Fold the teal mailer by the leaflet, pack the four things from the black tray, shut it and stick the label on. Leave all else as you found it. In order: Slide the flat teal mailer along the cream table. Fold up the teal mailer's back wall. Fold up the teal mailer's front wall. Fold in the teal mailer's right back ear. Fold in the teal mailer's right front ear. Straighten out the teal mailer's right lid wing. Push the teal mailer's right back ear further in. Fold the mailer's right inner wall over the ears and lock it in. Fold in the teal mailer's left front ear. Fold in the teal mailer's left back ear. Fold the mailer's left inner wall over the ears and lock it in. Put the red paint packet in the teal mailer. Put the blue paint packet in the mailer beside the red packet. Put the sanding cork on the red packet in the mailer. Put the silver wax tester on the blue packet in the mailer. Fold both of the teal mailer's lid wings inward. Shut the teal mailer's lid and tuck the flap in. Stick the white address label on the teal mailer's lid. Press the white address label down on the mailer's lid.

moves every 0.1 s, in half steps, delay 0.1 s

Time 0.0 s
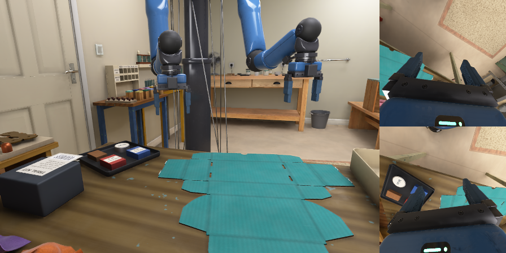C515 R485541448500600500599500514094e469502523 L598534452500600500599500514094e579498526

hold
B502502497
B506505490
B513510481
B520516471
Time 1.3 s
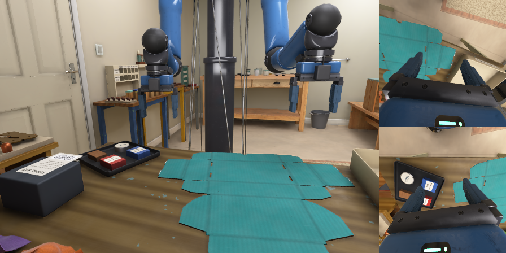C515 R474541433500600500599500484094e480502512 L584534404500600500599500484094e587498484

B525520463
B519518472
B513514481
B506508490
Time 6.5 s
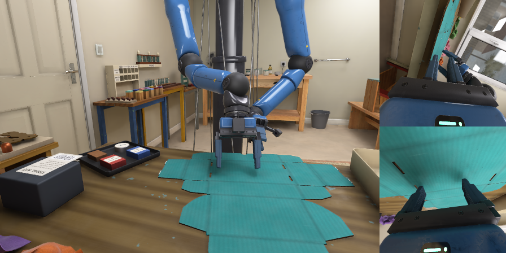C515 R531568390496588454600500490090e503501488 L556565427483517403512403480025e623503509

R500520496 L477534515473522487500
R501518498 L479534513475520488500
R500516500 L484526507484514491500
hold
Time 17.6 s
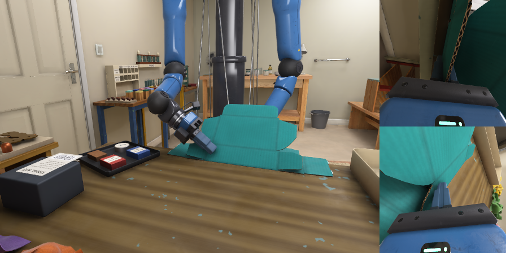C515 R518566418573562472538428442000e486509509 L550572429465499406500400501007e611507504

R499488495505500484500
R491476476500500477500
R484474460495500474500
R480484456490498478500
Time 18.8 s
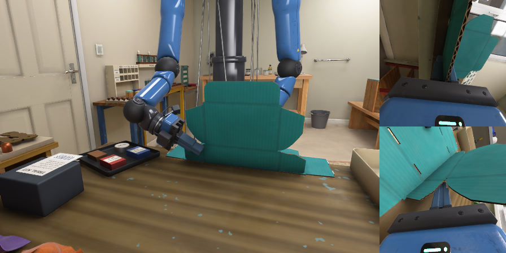C515 R507561405582549471535416459000e480504493 L549572427468499405500400501007e610508503

R490504494500498507500
R499504497501500503500
hold
hold
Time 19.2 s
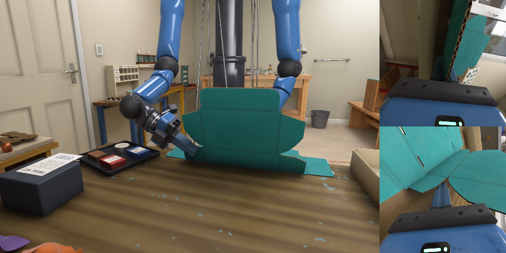C515 R504561404580553472541418460000e479504491 L549572427468499405500400501007e610508503

hold
R511502502511506490500
R520500505518514481500
R525498508522516478500
R527500509523514476500
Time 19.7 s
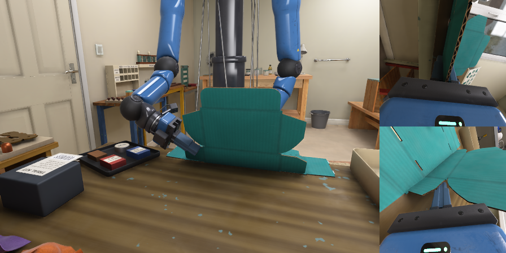C515 R506560405582549471532418453000e479504492 L550572427469499405500400501007e610508503

R530502508523514476500
R530502508523516476500
R528502507523516476500
R527500509520514482500
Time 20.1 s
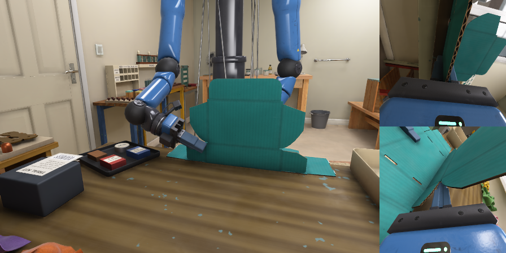C515 R511559407587540470512424436000e480505495 L550572427469499405500400501007e610508503

R524502523508506498500
R520506537496498514500
R517514538493494524500
R516520535494492526500
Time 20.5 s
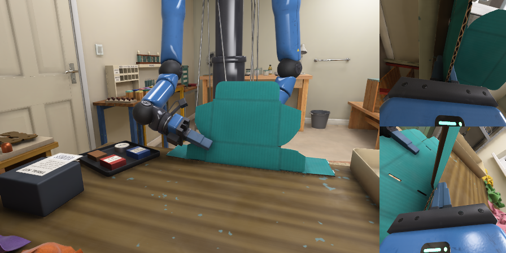C515 R515559412586540468507428431000e483507503 L549572427468499405500400501007e610508503

R515526530494490526500
R512530523494490526500
R509532519496490523500
R510536518498488522500
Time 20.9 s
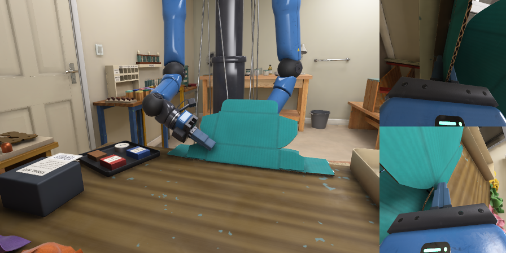C515 R517562418579553469523427435000e486509510 L550573428467500406500400500007e610507504

R510540518501490519500
R510542515501492514500
R508546514
R508548514
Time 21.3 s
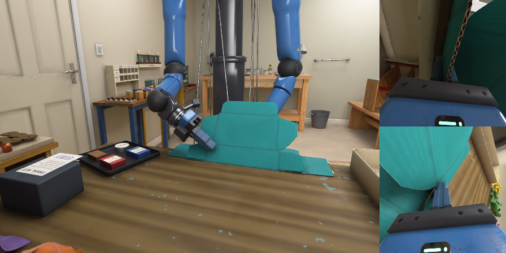C515 R518564419573561470536428441000e486509511 L550572428467500406500400501007e610507504

R508548514507496509500
hold
R507544516507496509500
hold
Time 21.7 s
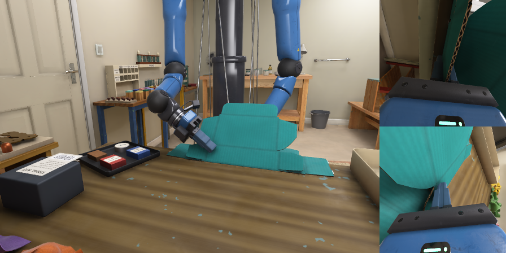C515 R518565419574561470536428441000e486509511 L550572428467499406500400501007e610507504

hold
hold
hold
hold
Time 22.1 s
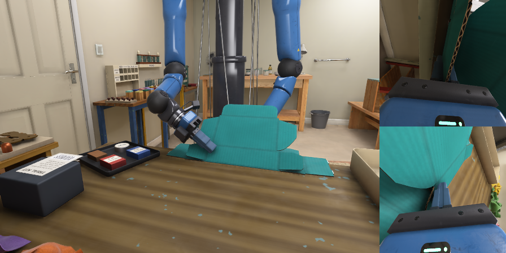C515 R518565419574561470536428441000e486509511 L550572428467499406500400501007e610507504

hold
hold
hold
hold
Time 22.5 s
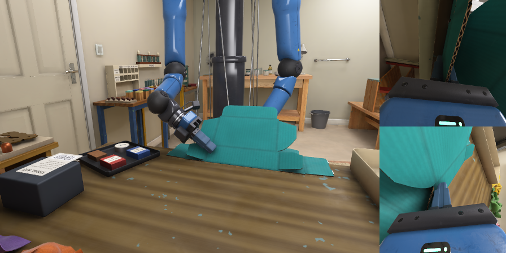C515 R518565419574561471536428441000e486509511 L550572428467499406500400501007e610507504

R506538513
hold
hold
hold
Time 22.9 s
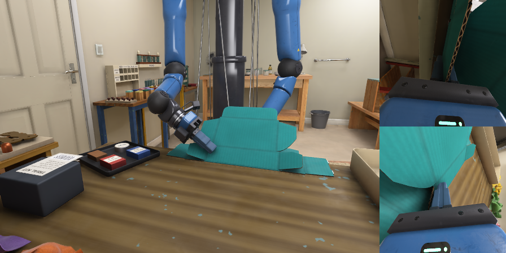C515 R518565419573561471537428441000e486509511 L550572428467499406500400501007e610507504

hold
hold
hold
hold
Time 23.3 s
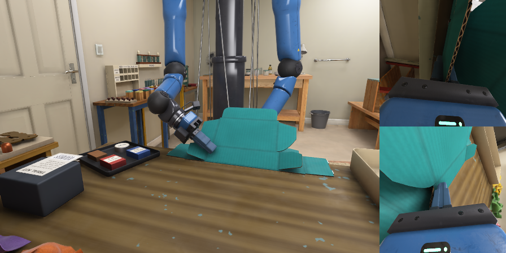C515 R518566419573561471537428441000e486509511 L550572428467499406500400501007e610507504

hold
hold
hold
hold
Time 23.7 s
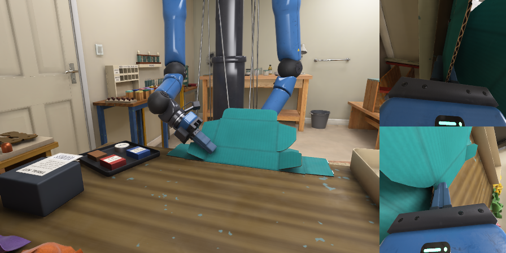C515 R518566419573562471537428441000e486509511 L550572428467499406500400501007e610507504

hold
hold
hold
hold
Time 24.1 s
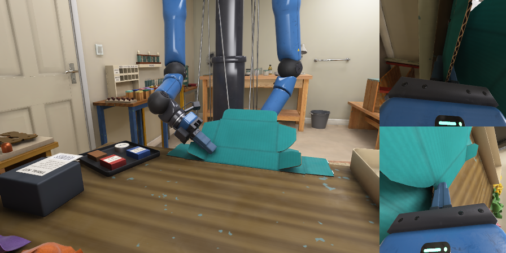C515 R518566419573562471537428441000e486509511 L550572428467499406500400501007e610507504

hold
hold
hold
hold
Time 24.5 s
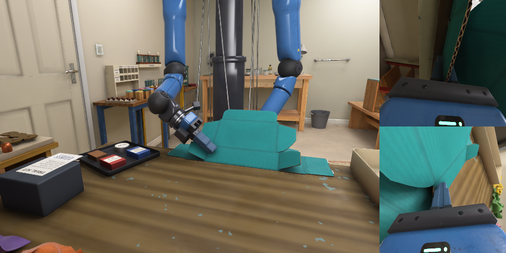C515 R518566419573562471537428441000e486509511 L550572428467499406500400501007e610507504

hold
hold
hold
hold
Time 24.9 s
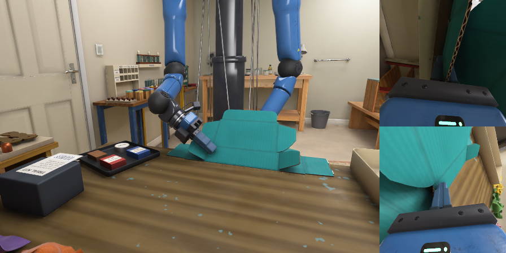C515 R518566419573562471538429441000e486509511 L550572428467499406500400501007e610507504

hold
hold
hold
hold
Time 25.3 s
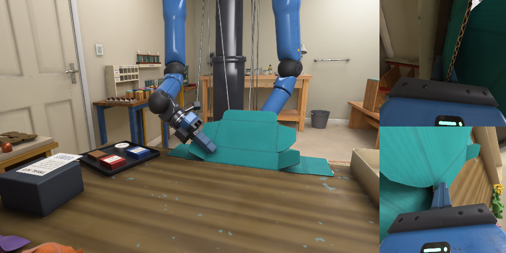C515 R518566419573562471538429441000e486509511 L550572428467499406500400501007e610507504

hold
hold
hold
R501508503504500493500
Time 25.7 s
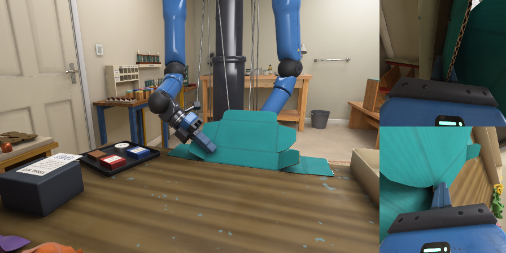C515 R518566419573562471538429441000e486509511 L550572428467499406500400501007e610507504

R495486492503502483500
R488474472498502476500
R481472457495500474500
R479482453490498478500
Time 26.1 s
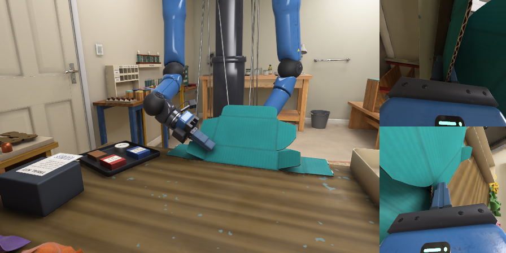C515 R517562417579553470528425440000e485509508 L549572428467500406500400500007e610508504

R480494458485496486500
R482504468484494495500
R484508479485492503500
R486510485488492509500
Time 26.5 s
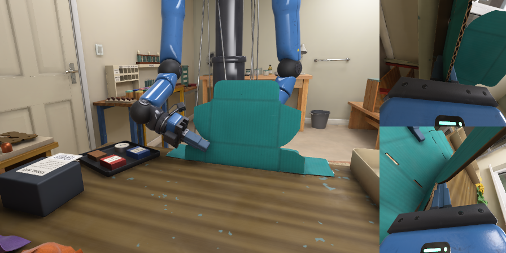C515 R512560409586541468521417449000e481506498 L549572427468500405500400501007e610508503

R485510489489494515500
R472508488492494521500
R460506486496494526500
R470506487499496518500
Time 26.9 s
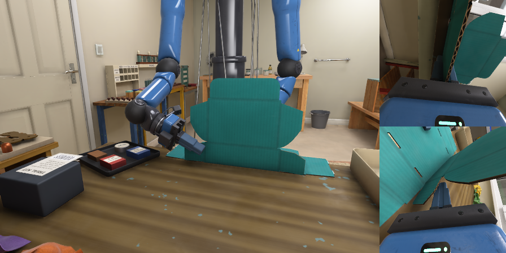C515 R508561406583547469532415458000e480505495 L549572427468499405500400501007e610508503

R490506494499498506500
hold
hold
hold
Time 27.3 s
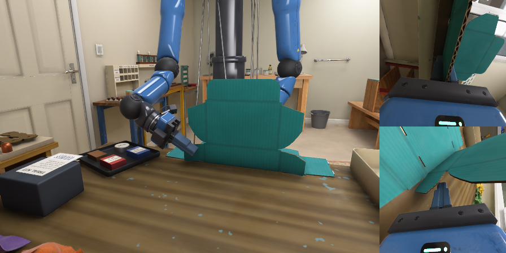C515 R503561405580553470539418459000e479504493 L549572427468499405500400501007e610508503

hold
hold
R504504498
hold
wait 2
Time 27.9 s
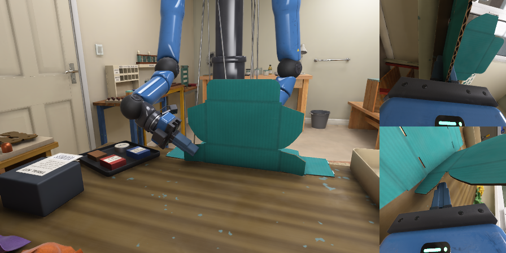C515 R504561405580553470539417459000e479504494 L549572427468499405500400501007e610508503

L503504495500500500510
L503504495500500500507
hold
hold
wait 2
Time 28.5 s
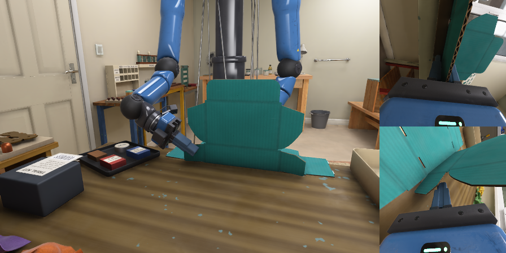C515 R504561405580553470539417459000e479504494 L549572427468499405500400501014e609508503

R498504499500496504500 L510502499500502500500
R494510503498486515500 L523502504
R491512507497480521500 L535504507502502501500
R491514507497480521500 L539504509
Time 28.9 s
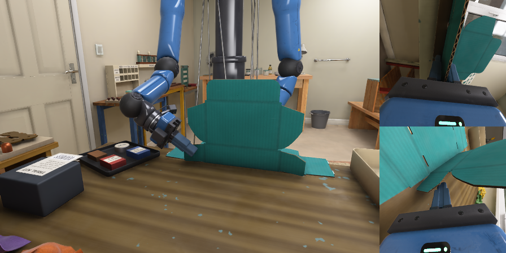C515 R503562406578558475548420463000e479504493 L552572429467500406500400500014e611507504

R490514506497480521500 L539502509500502500500
R490512506497480521500 L537504508
R492510505497484517500 L530504504500502500500
R497508501499492509500
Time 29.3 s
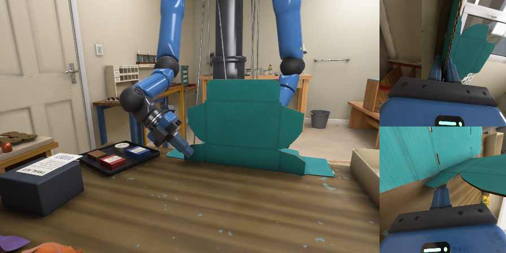C515 R500564408571569484565428474000e479503490 L560572432466500406500400500014e615505510

L509504493
hold
L505502491500500500487
L505502491
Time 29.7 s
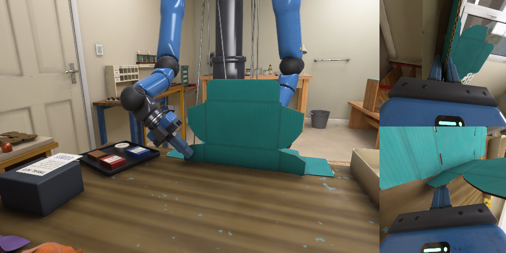C515 R500565408569571486567430475000e479503490 L560572433465500406500400500014e615505511

hold
hold
hold
hold
R502502513497502501500 L506504490508500498500
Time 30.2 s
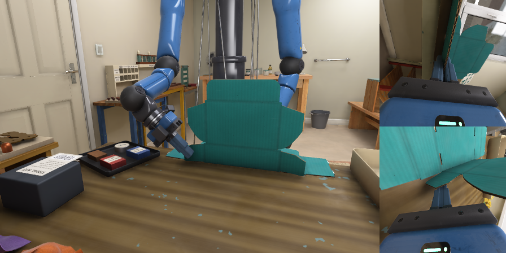C515 R500565408569571486567430475000e479503490 L560572433466500406500400500007e615505511

R502502540495506504500 L506502490523500493500
R507504555492512509500 L507500492533500487500
R519504551485516517500 L510498492536498486500
R532504537485518521500 L511500490535498488500
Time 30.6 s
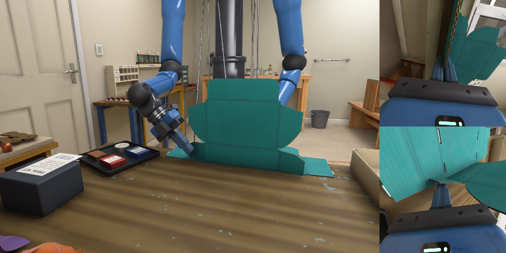C515 R501565417564573477569432475000e482507502 L560572432466519408493402482007e621502518

R537504524486518524500 L509502489533498487500
R539508516489516523500 L505502484530498488500
R539510509493510519500 L499502481525500489500
R541516505502506517500 L495504481518502490500
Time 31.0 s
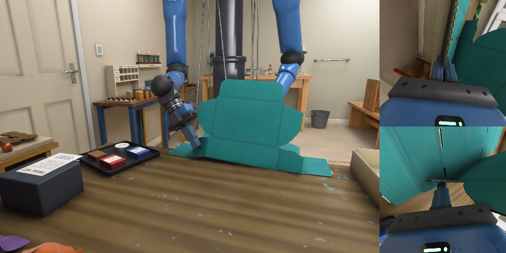C515 R506563421546579459576441473000e488510521 L562571434469543415487410459008e623497528

R544518505505504519500 L490504478517504491500
R543516502506504522500 L493504477518502490500
R540514498506502522500 L493500480518502490500
R540514496507502523500 L491498481518504490500
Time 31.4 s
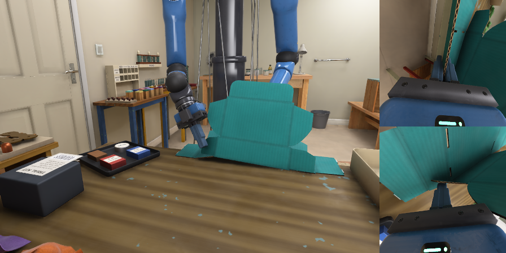C515 R511563421535583456582450471000e488510525 L562571433472556422483417447009e619496533

R537512492509502524500 L492498479519504488500
R541512478514500524500 L493500480524504486500
R545512464517498526500 L494500483531504486500
R539510500518496517500 L495504485536502486500
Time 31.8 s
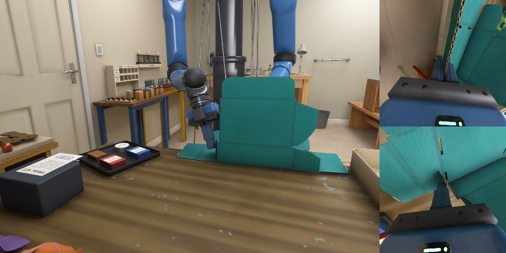C515 R518564418519590461589467467000e489510519 L561569432476570433477428434008e616497533

R524508558519496504500 L500508493539502486500
R492502581515496495500 L499504495540504484500
R453492572511496490500 L501504498540502484500
R440478562509496489500 L501506498538502483500
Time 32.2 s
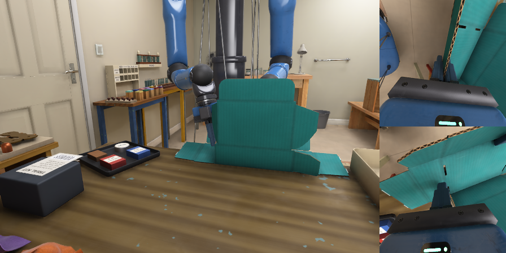C515 R519564429518594472590473466000e489510520 L560569430481587454471450418007e609502527

R447464559510496492500 L503508495538502483500
R470462566512496495500 L504508493540500484500
R499468573513496498500 L504506493538500483500
R525500564513496501500 L503506495539500481500
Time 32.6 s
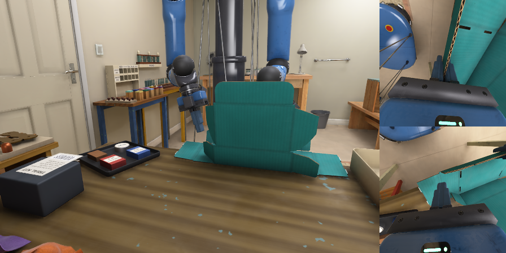C515 R509556445524595479589470467000e487509533 L559569430490597479467477409008e601507515

R543538546512496503500 L503506495538500483500
R526552511509498505500 L503506495526498487500
R496546475
R485528450503500502500
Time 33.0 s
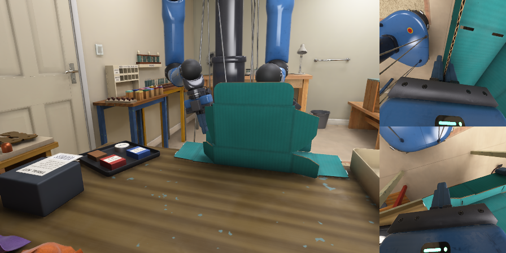C515 R514562452522597486591474467000e485509537 L559569429498600500465499406008e595510501

R486510441505500503500
R500502437504498505500 L503504499
R518502438504498505500
R538502448505500503500
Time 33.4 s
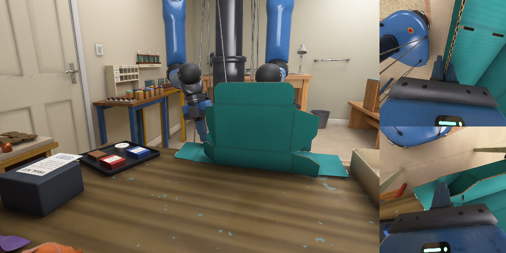C515 R513565439520597489592478467000e488510524 L560569429498600500466499406007e594510501

R553502461505500503500
R563504484505498503500 L500504496
R563502500504500505500
R539488488496502502500
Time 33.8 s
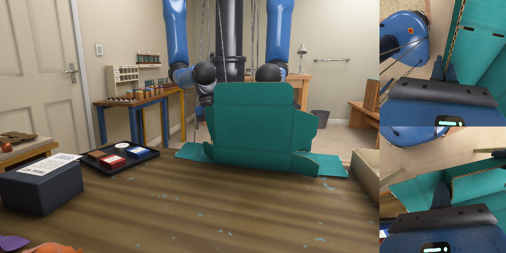C515 R524565433517598493592482466000e491509512 L559569429498600500465499406007e594510501

R510472467488502497500
R488452461478504494500
R474440469473506491500
R454444487474506489500
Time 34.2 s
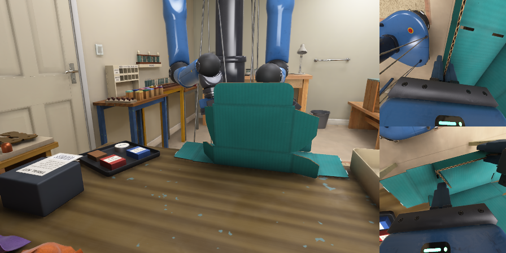C515 R525556427518596481591476466000e492509512 L559569429498600500466499406007e594510501

R437456505477506489500
R424472518480504486500
R419486527485504486500
R418492529487504487500
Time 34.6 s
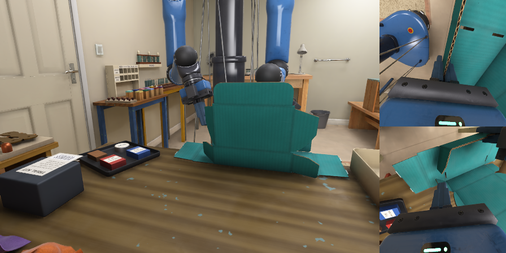C515 R510547430527590464586461468000e488510525 L559569429498600500466499406007e594510501

R419492527487504490500
R448496518492502493500
R484500504
hold
